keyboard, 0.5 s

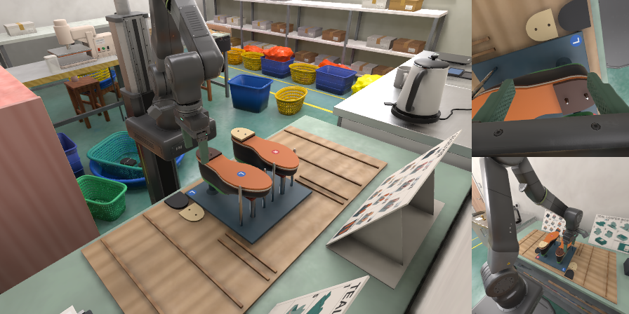R -124 439 679, 3 100 1, -54 0 84, 88. Base. Camera 650, -2 56 83, 100 3 0

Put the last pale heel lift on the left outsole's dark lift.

> a28 f80 s37 k1 q39
